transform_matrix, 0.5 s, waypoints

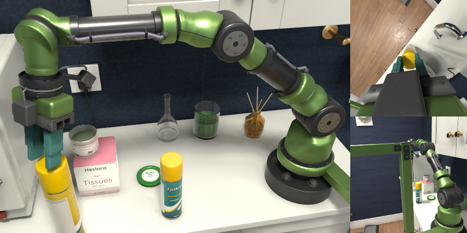R 581 -14 1095, 18 15 -97, 64 -77 0, 33. Camera 517 498 1516, -27 -76 -59, -94 33 0
matrix: 0.743 0.644 0.182 0.581 0.625 -0.765 0.155 -0.014 0.239 -0.001 -0.971 1.095; gripper: 0.033

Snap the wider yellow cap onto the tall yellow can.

matrix: 0.743 0.644 0.183 0.581 0.625 -0.765 0.154 -0.015 0.240 0.000 -0.971 1.074
